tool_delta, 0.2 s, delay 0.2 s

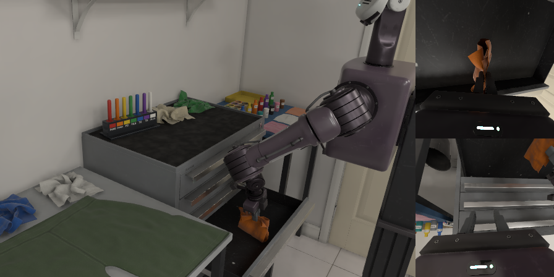R 377 649 1484, -70 65 30, -39 0 -92, 40. L 249 863 1272, 17 95 25, 52 -30 80, 4. Base. Camera 1545, 3 39 92, 100 -7 0

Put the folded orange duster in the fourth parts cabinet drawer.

R500500500 L499476515496501500496 B500500500
